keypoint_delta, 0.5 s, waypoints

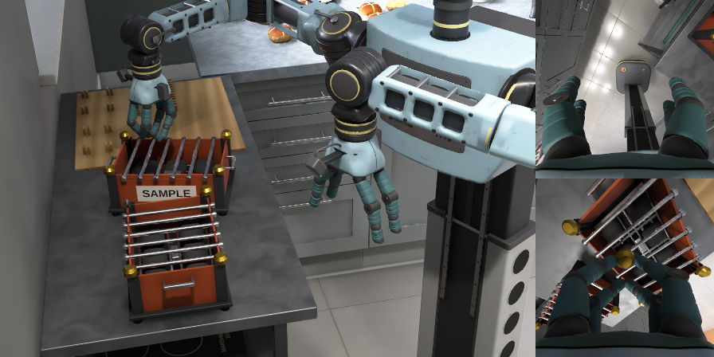R -271 779 1503, 0 100 1, 64 0 77, 20, tips 19 -17 131, 19 19 131, -19 6 130, -19 -6 130. L 105 664 1000, 0 100 0, -65 0 76, 112, tips 19 66 131, 19 -66 131, -19 -66 131, -19 66 131. Base. Camera 960, -2 51 86, 100 4 0

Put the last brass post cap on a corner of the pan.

R476525364512501510489501490t500504498i500491497m500494497r500506497 L500500500500500500500500500 B500500500
